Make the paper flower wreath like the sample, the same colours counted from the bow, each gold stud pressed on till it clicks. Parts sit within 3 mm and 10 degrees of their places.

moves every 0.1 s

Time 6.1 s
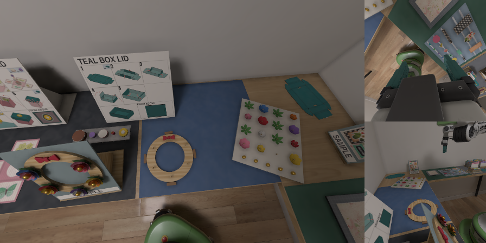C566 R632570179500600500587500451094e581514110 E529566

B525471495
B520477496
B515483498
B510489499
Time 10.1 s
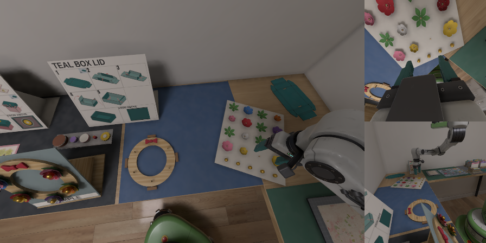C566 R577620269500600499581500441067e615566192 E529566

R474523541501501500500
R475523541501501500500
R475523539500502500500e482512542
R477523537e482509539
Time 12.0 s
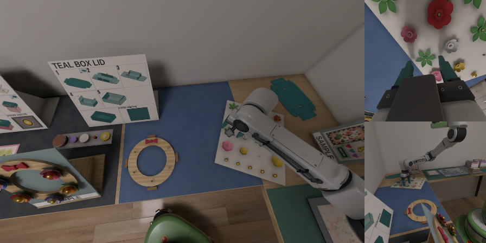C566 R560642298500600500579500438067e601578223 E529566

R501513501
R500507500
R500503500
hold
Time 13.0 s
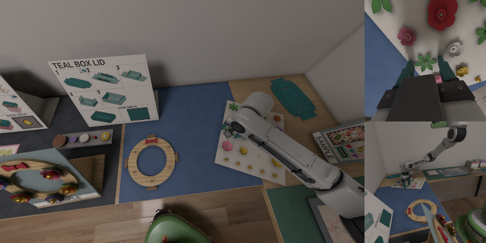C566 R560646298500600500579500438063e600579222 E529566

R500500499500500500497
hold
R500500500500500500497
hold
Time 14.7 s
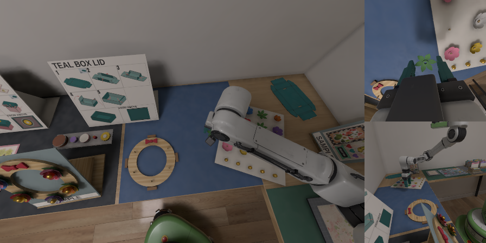C566 R533633291500600500593500463057e597576232 E529566

R445500485500487500500e478505524
R445500486500487501500e474506525
R445500486500487501500e471505526
R445500485500487500500
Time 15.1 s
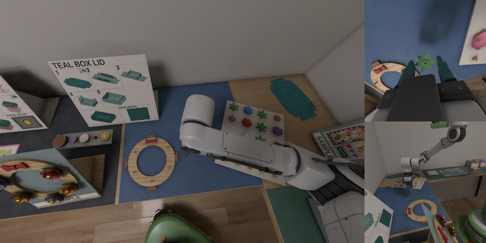C566 R509632286500600500598500482057e586577243 E529566

R448500486500487500500
R452499487500487500500
R460499489500487501500
R468500492500488501500
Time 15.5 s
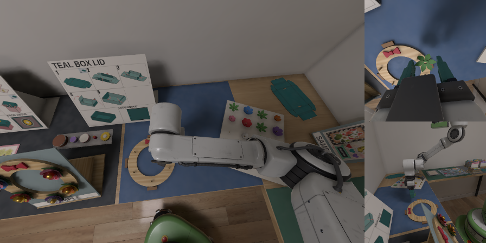C566 R490632281500600500600500501057e573579253 E529566

R478500494500490500500
R485500496500493500500e489496509
R492500498500496501500
R497501499
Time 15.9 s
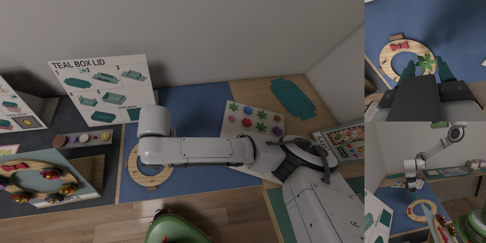C566 R485633279500600500600500510057e567578256 E529566

hold
hold
R500500500
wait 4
R500505500
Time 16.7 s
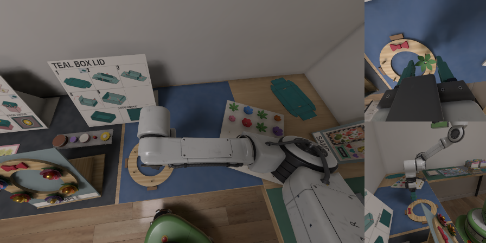C566 R485633279499600500600501510057e567578256 E529566

R501511499500499499500
R501514499
R500513500
R500510500
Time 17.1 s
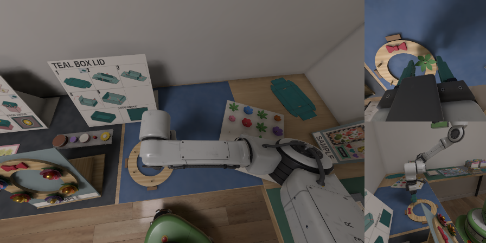C566 R485638279500600500599500511057e567580255 E529566

R500507500
R500505500
R500504500
R500503500
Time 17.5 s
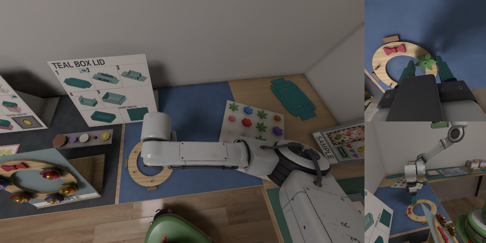C566 R485641279500600500599500511057e567581254 E529566

R500504499
R500508499
R500511500
R500509501
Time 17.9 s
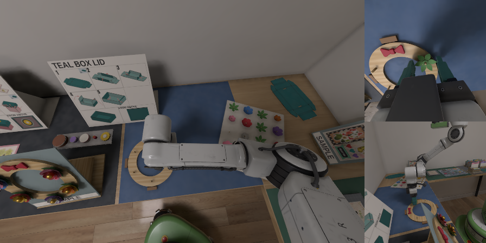C566 R485644279500600500599500511057e566583253 E529566

R500506500
hold
R500501500
hold
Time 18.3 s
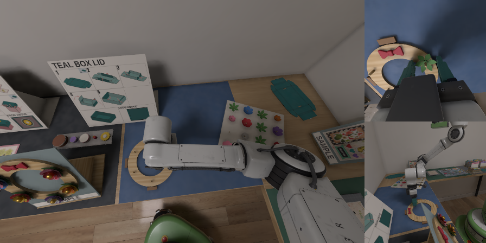C566 R485646279500600500599500511057e566583253 E529566

hold
R500500499500500500510
hold
hold
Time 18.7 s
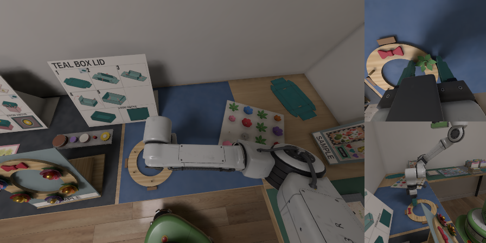C566 R485646279500600500599500511059e566584253 E529566

hold
hold
hold
R500492500500500500497e501494504
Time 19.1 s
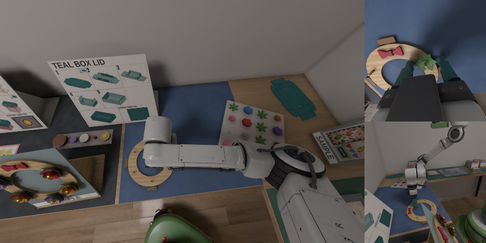C566 R485646279500600500599500511067e566584253 E529566

R501485500500501500496
R510481501500503500500
R522482501500506500500
R536486501500508500500
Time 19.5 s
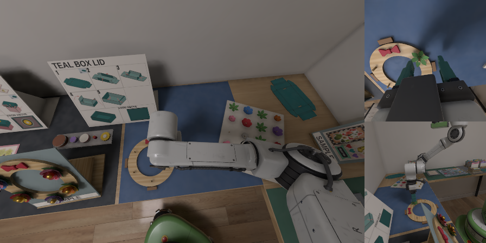C566 R491638279500600500600500505063e571581252 E529566

R546492501500508500497e538493479
R552496502500507500500e541491475
R554498502500507500497e540492471
R554499501500507500500e538492468
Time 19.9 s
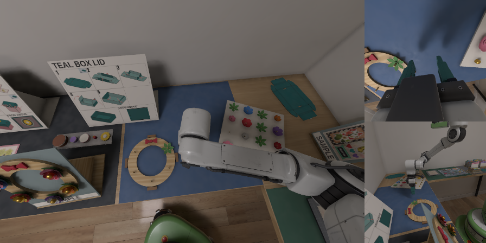C566 R513637280500600501600500494057e587578241 E529566

R555500501499508500497e535491467
R555500502499508500500e532490467
R554500502500507499500
R552501501500507499500
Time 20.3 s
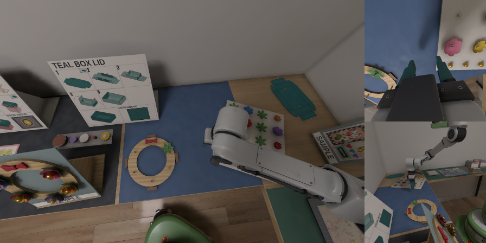C566 R536637280500600500599500483054e601574227 E529566

R548502501500508500500
R540504501500508500500
R530505501500507499500
R519506501500506499500e506497490
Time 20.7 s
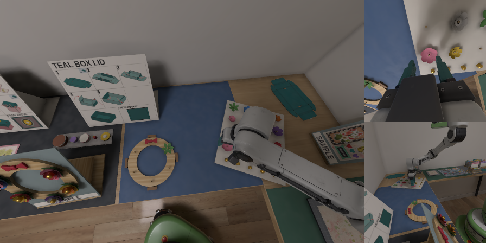C566 R552639280500600500596500472054e607572216 E529566

R511507501500504500500
R505506500500502500500
R501504500
hold
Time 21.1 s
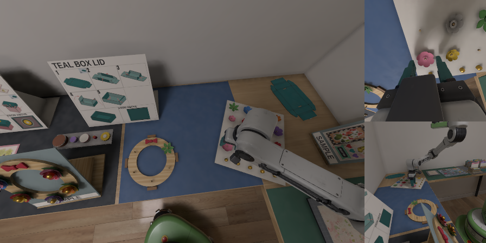C566 R554641281500600500595500469054e608572214 E529566

hold
hold
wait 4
R500507500
R501513500
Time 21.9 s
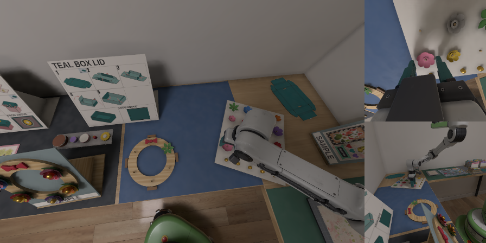C566 R554643281500600500595500469054e607573214 E529566

R501511500
R501505500
R500502500
hold
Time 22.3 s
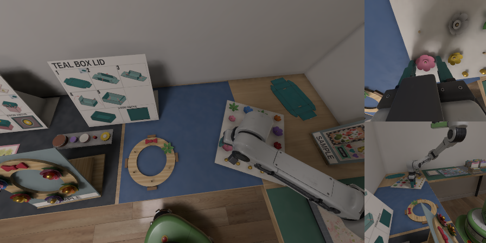C566 R554645281500600500595500469054e607574214 E529566

hold
R500500500500500500497
R500500499500500500496
hold
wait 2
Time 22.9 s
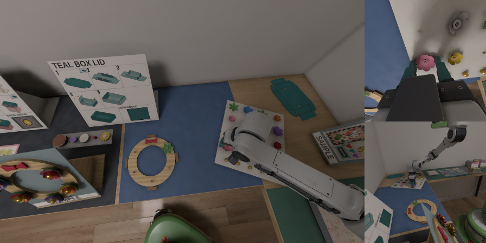C566 R554645280500600500595500469050e607575214 E529566

R500500500500500500497
hold
R500500500500500500497
hold
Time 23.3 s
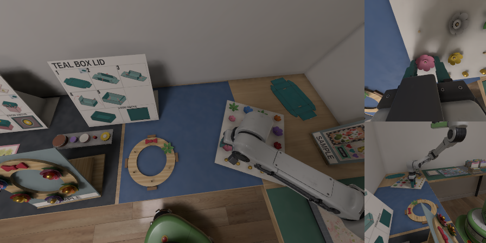C566 R554645280500600500595500469046e607575214 E529566

hold
hold
R499499500500500500497
R499499500500500500496
R500500500
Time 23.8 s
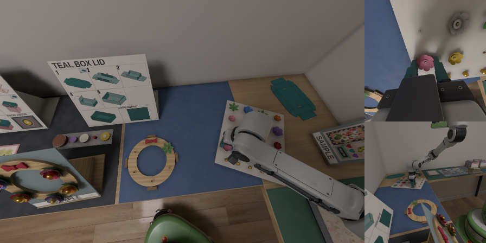C566 R554645281500600500595500469042e606575214 E529566

hold
hold
R500500500500500500497
R500500500500500500496
hold
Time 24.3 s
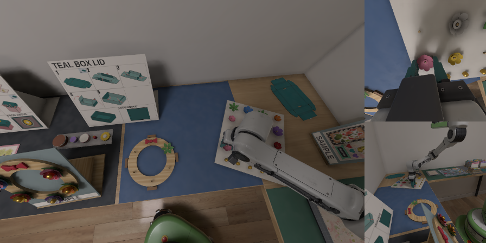C566 R554645281500600500595500469039e606575214 E529566

hold
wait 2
R500497500500500500497
R499493500500499500496
R498486500500498500509
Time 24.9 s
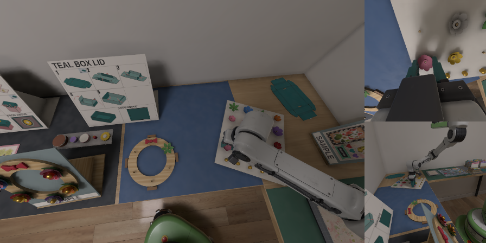C566 R554644281500600500595500470036e607574214 E529566

R494481500500497500497
R481480499500496500500
R467484498500494500500e493497521
R457489499500493500496e487501528
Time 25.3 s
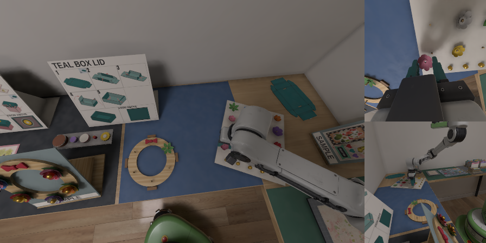C566 R546637280500600500597500476036e606572219 E529566

R452493499500493500509e481505531
R449496498500493500497e476509531
R449498498500493500500e473509532
R448499498500494501500e470509532
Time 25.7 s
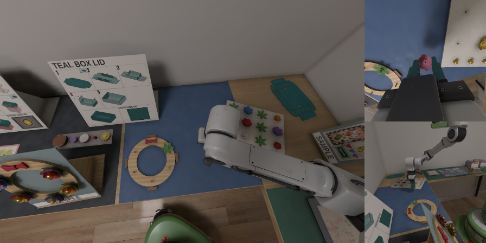C566 R525635280500600500599500486033e597575233 E529566

R448500498500494501500
R449500498500493500500
R449501498500493500500
R452501498500493500500e464505526
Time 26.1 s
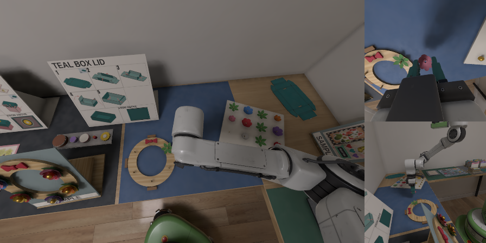C566 R503635280500600500600500496033e582579246 E529566

R456503498500493500500e466502523
R463504498500493501500e470502518
R471506498500494501500
R482507499501495500500
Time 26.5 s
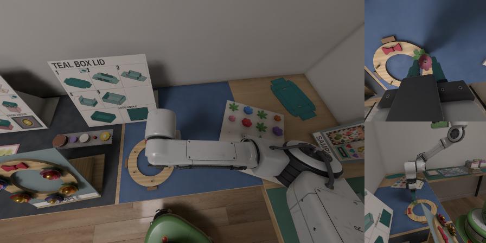C566 R487637279500600499600500506033e569580254 E529566

R491507500501496500500
R498506500
R500504500
R500502500
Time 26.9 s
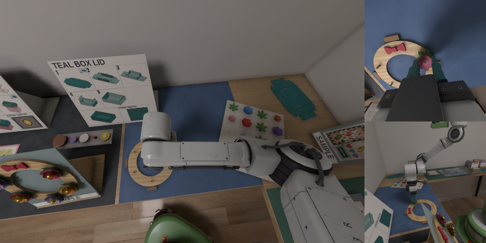C566 R485639279500600500600500509033e567581255 E529566

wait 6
R500500500
hold
R500502500
R500503500
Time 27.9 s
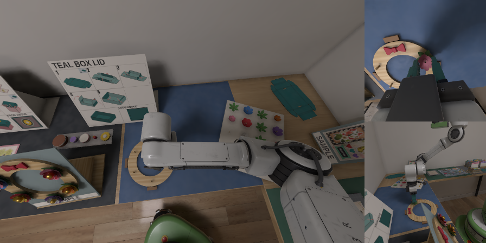C566 R485640279500600500600500509033e567581254 E529566

R500503500
R500504500500500500496
R500507500
R500507500500500500497
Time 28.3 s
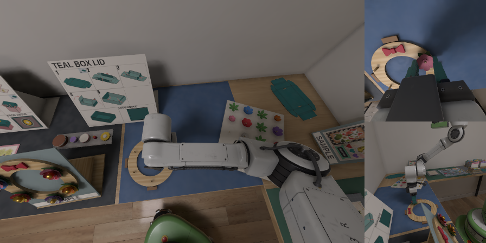C566 R485642279500600500600500509040e567582254 E529566

R500506500
R500504500500500500497
hold
R500500500500500500497
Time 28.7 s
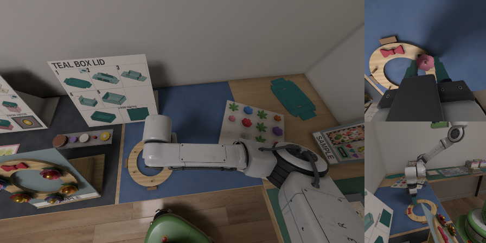C566 R485644279500600500600500509044e567583253 E529566

hold
hold
R500500500500500500497
hold
R500500500500500500509
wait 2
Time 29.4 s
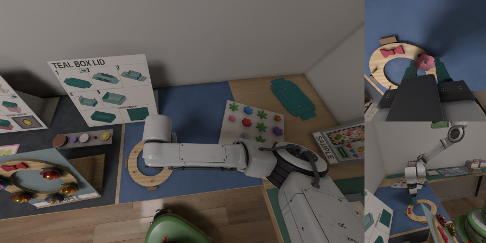C566 R485644279500600500600500509047e567583253 E529566

R500500500500500500510
R500500500500500500508
hold
hold
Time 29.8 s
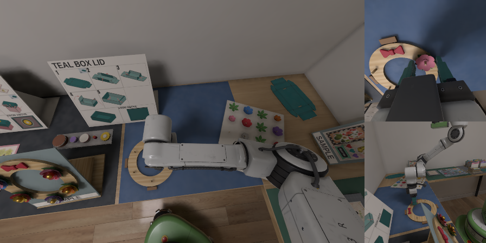C566 R485644279500600500600500509055e567583253 E529566

hold
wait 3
R500492500500500500497
R503485500500500500496
R514484500e514491499
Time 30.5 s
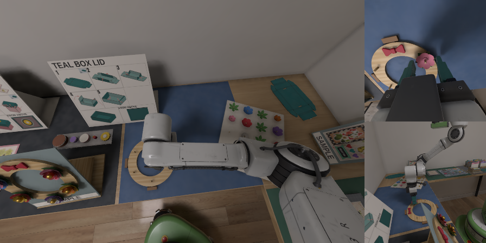C566 R485641279500600500600500509055e567582254 E529566

R528488500500502500500e525490493
R540491501500503500500
R547494501500503500497
R551497501
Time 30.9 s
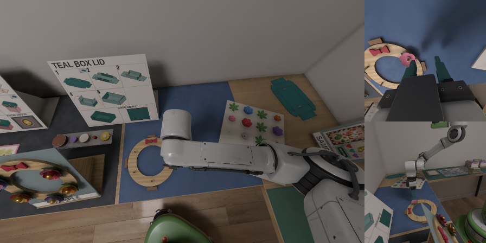C566 R501637279500600500600500506048e581578247 E529566

R553498501500502500497e539488473
R554499501500503499500
R554500501500503499497
R554500501499503500500
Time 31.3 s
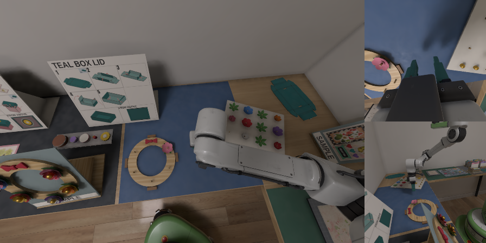C566 R523636280500600501600500502042e596573234 E529566

R554499501e530485468
R553500501500502500500e527483469
R554500501500503499500
R554500501500503499500
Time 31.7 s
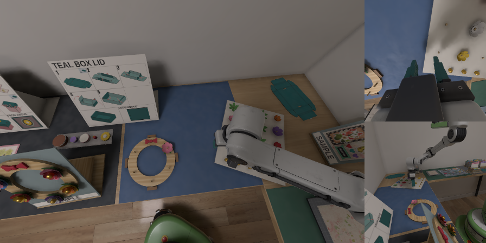C566 R546637280500600500600500499042e608567221 E529566

R554499501500503500500
R554499501
R554500501500502500500e513485477
R553500501500503500500
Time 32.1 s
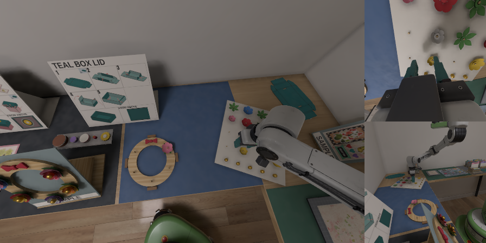C566 R569637280500600500600500495042e614562208 E529566

R554499501500503500500
R554500501500503500500
R553500502500503499500e506490486
R550502501500502499500e505490490
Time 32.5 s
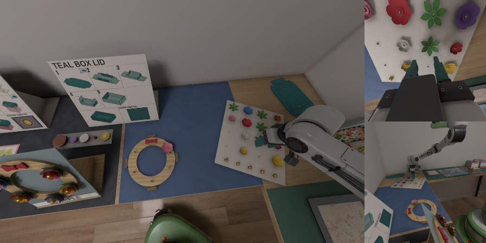C566 R592637280500600500600500491042e618557200 E529566

R547503501500502500500e504492492
R539504501500503500500
R530505501
R519507500500502499500
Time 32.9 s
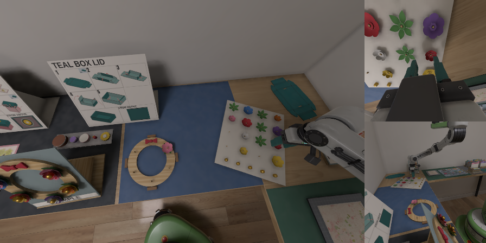C566 R609638280500600500599500488042e619555198 E529566

R510508500
R504506500
R501504500
hold
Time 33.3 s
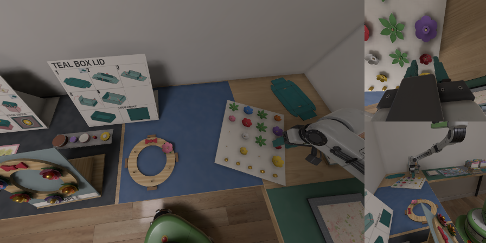C566 R612641280500600500599500486042e618557198 E529566

hold
hold
hold
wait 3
R500506500500501500500
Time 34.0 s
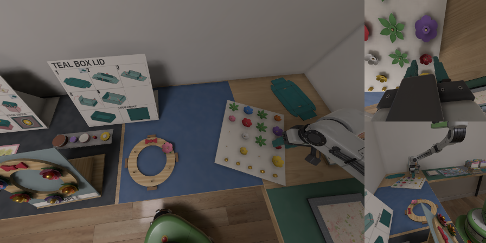C566 R612641280500600500599500486042e618557198 E529566

R501511501
R501511501
R500506500
hold
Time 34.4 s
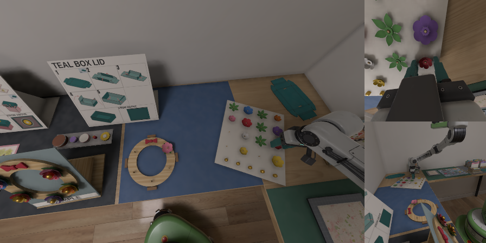C566 R612645280500600500599500486042e617559199 E529566

hold
R500500500500500500497
R500500500500500500496
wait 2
R500499500500500500497
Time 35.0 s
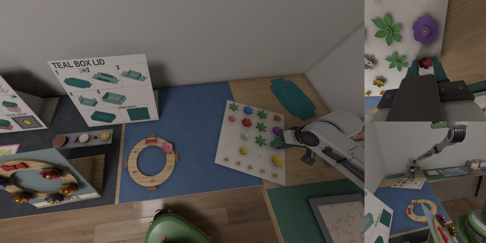C566 R612645280500600500599500486036e617559199 E529566

hold
R500500500500500500497
hold
hold
R500500500500500500497
